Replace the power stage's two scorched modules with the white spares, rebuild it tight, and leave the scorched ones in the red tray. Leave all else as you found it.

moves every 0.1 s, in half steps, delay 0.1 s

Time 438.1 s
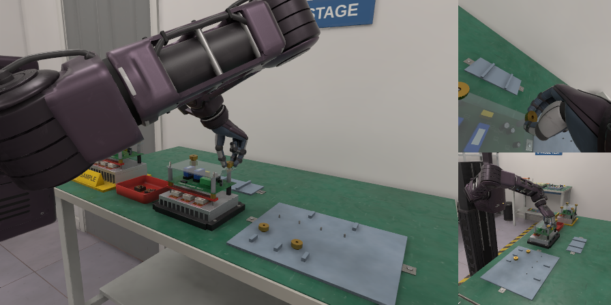C514 R501550425500600500585500552014t513526604i520553605m505553605r492534549l482533545e514481358

R500496500501598498500t500507498i499498499m500496498r500500499e407466566
R498496499501552498500t500501500i500501500m500501500r500499501l500499501
R499496497500488500500t501498500i500502500m500502500
R499498497500430500500t501497500i500504500m500504500
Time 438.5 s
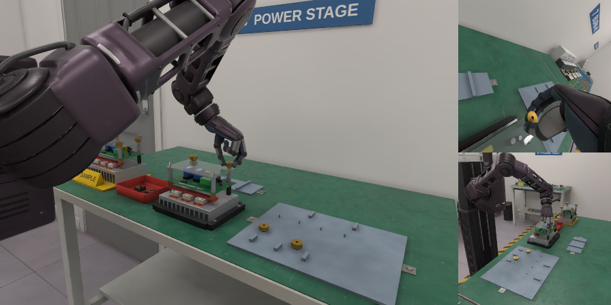C514 R501550425500600500600500490016t512525604i520553605m505554605r492534548l482533544e497472371

R499500497500390500500
R497500498499376502500i500502500e595530414
R496500500499374502500e610560405
R498500499500376500500t500499500m500501500r500500502l500500501
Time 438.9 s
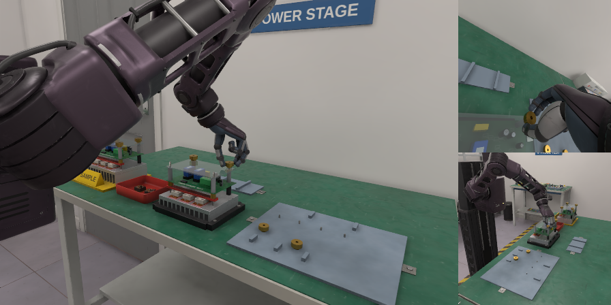C514 R502550425500600499588500548023t513522604i520557605m505557605r492533549l482533545e507472360

R498498499503380499500i500501501r500499502l500500502e576562415
R496498500500386500500t499499500r500501504l501500502
R498500499500394500500r500501503l500500502
R499498502502402501500r500500502e528548468
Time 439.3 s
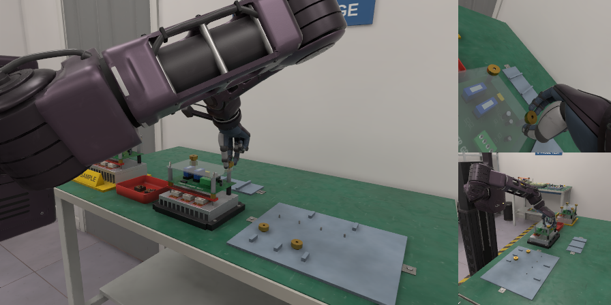C514 R502550424501600499526501596024t513521604i520558605m505558605r492533551l482533547e523484345

R498496503502406501500t500499500m501500500r499500502l500500501e530574481
R499498502502402501500r499500502l500500502e528602500
R498500499500394500500
R498502499500384500500t500504500i500494500m500495500r500500501
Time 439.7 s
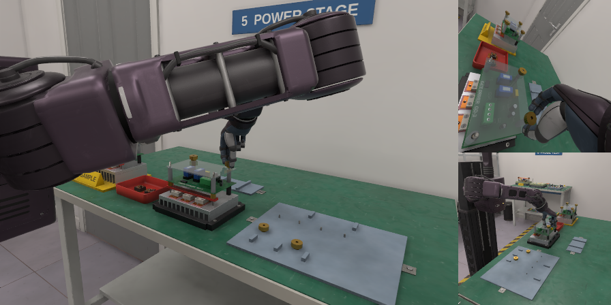C514 R502550425501600499463501593025t513521604i520558606m505558605r491534554l482533548e528497341

R496500500500376500500
R496498500501394503500m500494500e472522574
R496498500502436501500t500503500i500499499
R498498499501496498500i500496499m500498499
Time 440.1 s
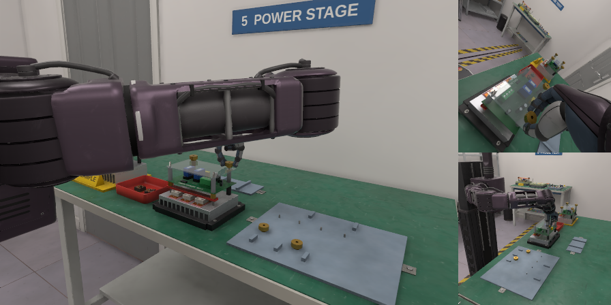C514 R502550425500600499409500541018t513523604i520554606m505553606r491534555l482533550e525507352

R499498497499560497500t501511497i499492498m500496498r500500498l501501499
R499498497499600497500t501514495i499491497m499494497l501500498
R499498497501614498500t502515495i498491497m499493497r500500497l501500498e520458431
R498498499503610499500t503516494i498489496m499492496l501500498
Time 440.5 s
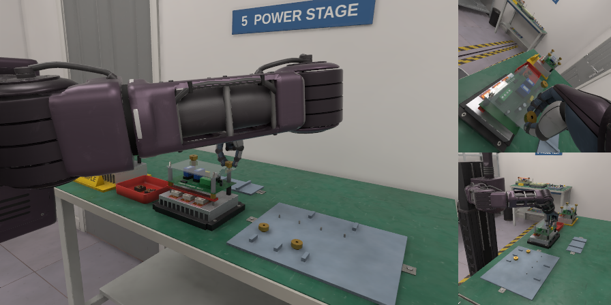C514 R502550425501600499422501562014t511526604i520553606m505552605r492534554l482533549e527505347

R498498499503604499500t504517494i498488496m500491496r500500498l501500498
R497498498502598501500r500500498l500500498
R497498498502600501500r500500498l500500498e491468504
R496498500503606499500r500500498l500500498
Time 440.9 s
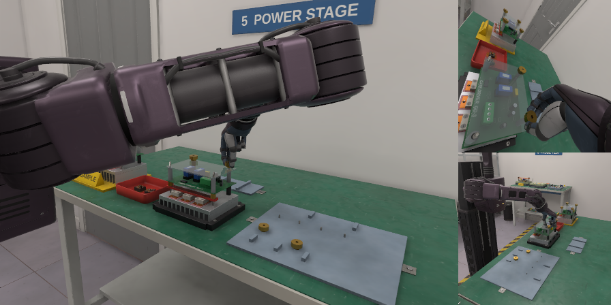C514 R502550425501600499481501598013t511526604i521553605m505552605r492533551l483533546e528495340

R496498500501614498500
R496498500501618498500m500492497r500501498l500501499e465468567
R495498501501622498500t505516495e437438586
R496498500501624498500e409414595
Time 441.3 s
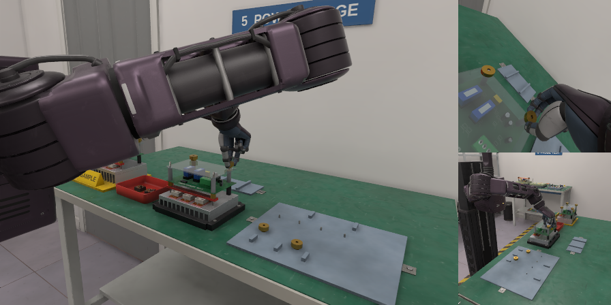C514 R502550425500600499543501590013t511526604i521552605m505552605r492533549l482533544e524490348

R496498500499626497500t505515495i497490497m499493497r500501499l500501499e386408598
R497498501499624497500t505515495m499494497e380430594
R497498501499608497500t505514496m499495498e394456577
R497498501499566497500i499490497r500501499
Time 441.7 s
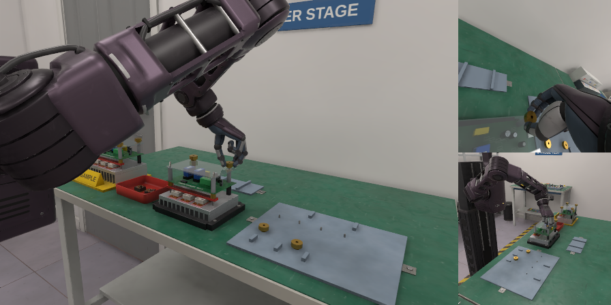C514 R502550425500600500596500529014t512526604i520552605m505551605r492535548l482534543e505475366

Rt504514495
R498498499500504500500
hold
Rt503512496i498492497m500497498
